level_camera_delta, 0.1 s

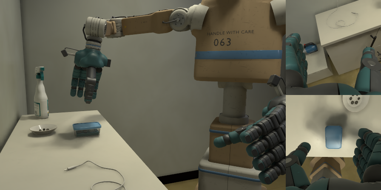R -226 134 965, -17 98 -7, -34 1 94, 124, tips 0 -77 181, 43 73 184, 14 73 184, -14 73 184, -43 73 184. L 222 197 542, -90 40 -15, -8 19 98, 156, tips 0 96 181, 43 -93 184, 14 -93 184, -14 -93 184, -43 -93 184. Camera 302, 0 14 99, 100 0 0

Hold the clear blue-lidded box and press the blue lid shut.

done
